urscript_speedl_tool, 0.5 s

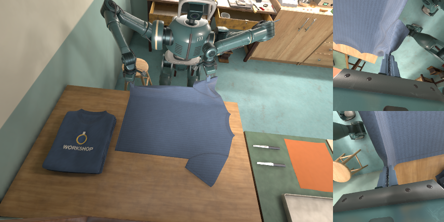R -168 783 689, -1 100 -1, -8 -1 -100, 4. L 306 690 686, 25 97 -2, -11 5 99, 4. Base. Camera 1663, 6 84 54, 100 -7 0

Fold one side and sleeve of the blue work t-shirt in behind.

speedl(in_tool([0.000, 0.045, -0.011, 0.00, 0.00, 0.00]), a=5) # right
rq_move(255) # right
speedl(in_tool([0.019, -0.109, -0.016, 0.02, -0.10, 0.27]), a=5) # left
rq_move(247) # left
set_base([0.000, 0.000, 0.000])
